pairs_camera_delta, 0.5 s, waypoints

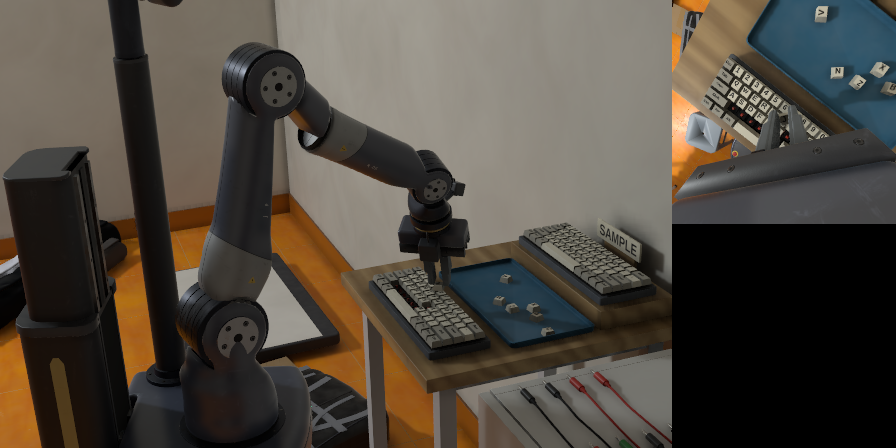R 180 92 1768, 16 75 65, 95 7 -32, 15. Camera 816, -6 -93 -37

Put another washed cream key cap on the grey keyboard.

position x=-16 y=+17 z=-23 rotation rx=+2.3 ry=+43.4 rz=+17.6 grip=-2
